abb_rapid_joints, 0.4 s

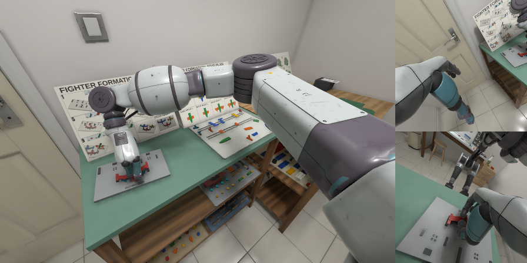R joints 131 31 -102 93 127 -93 -110, 655 -61 29, 3 -1 -100, -98 18 -3, 1, tips 24 42 133, 27 73 136, 9 55 79. L joints 117 86 -52 138 82 -87 51, 541 346 244, 0 0 -100, -100 0 0, 119, tips 22 14 152, 30 -130 154, 6 -130 154. Torso joints 285. Base. Head -34 36. Camera 250 -49 450, 68 -45 -58, -55 -83 0
T_ROB_R: MoveAbsJ [131.1,30.5,-101.8,92.8,127.3,-92.9,-110.2], vmax, fine, tool0;
T_ROB_R: g_MoveTo 1.3;
T_ROB_R: Set_thumb [24.1,42.4,132.7];
T_ROB_R: Set_index [27.4,73.1,135.8];
T_ROB_R: Set_middle [9.0,55.0,79.5];
T_ROB_L: MoveAbsJ [117.3,85.7,-52.1,137.5,82.3,-87.1,50.9], vmax, fine, tool0;
T_ROB_L: g_MoveTo 119.0;
T_ROB_L: Set_thumb [21.6,13.6,151.9];
T_ROB_L: Set_index [29.9,-129.6,153.6];
T_ROB_L: Set_middle [5.8,-130.1,154.5];
Set_torso [284.6];
Set_base [0.0,0.0,0.0];
Set_head [-33.6,35.7];

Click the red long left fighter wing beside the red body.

T_ROB_R: MoveAbsJ [129.7,30.1,-101.6,90.7,128.7,-94.2,-111.0], vmax, fine, tool0;
T_ROB_R: g_MoveTo 0.0;
T_ROB_R: Set_thumb [26.1,46.4,131.7];
T_ROB_R: Set_index [27.4,69.1,132.8];
T_ROB_R: Set_middle [9.0,56.0,78.5];
Set_base [0.0,0.1,0.0];
Set_head [-33.5,35.7];
